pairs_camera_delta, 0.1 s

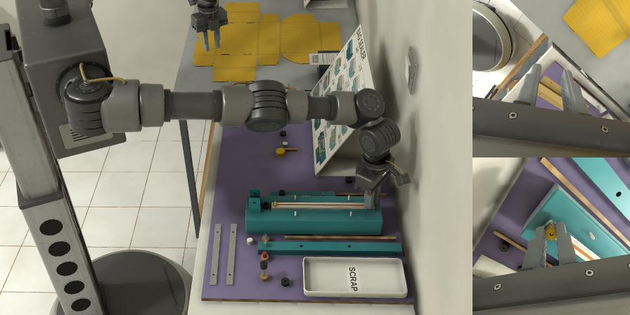R 345 111 1491, 6 76 65, -65 52 -55, 15. L -82 -377 1961, 6 76 65, 90 -33 30, 28. Base. Camera 1973, -6 -76 -65

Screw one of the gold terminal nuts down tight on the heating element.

R: position x=-2 y=-1 z=+1 rotation rx=+0.1 ry=-0.5 rz=+0.0 grip=+15 | L: position x=-1 y=+0 z=+0 rotation rx=+0.0 ry=+0.0 rz=+0.0
